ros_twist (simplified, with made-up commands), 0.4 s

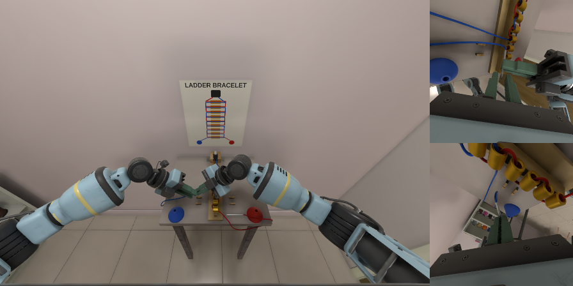R 453 63 104, 0 70 -71, -71 -50 -49, 3. L 432 89 119, 1 -71 -70, 0 -70 71, 16. Base. Head 0 40. Camera 138 0 620, 77 0 -64, 0 -100 0

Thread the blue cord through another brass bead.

right_twist: {linear: {x: 0.000, y: 0.000, z: 0.000}, angular: {x: 0.00, y: 0.00, z: 0.00}}
right_gripper: {position: 0.000}
left_twist: {linear: {x: 0.001, y: 0.011, z: 0.010}, angular: {x: 0.00, y: 0.00, z: 0.00}}
left_gripper: {position: 0.024}
cmd_vel: {linear: {x: 0.000, y: 0.000}, angular: {z: 0.000}}
head: {pan: 0.00, tilt: 0.00}
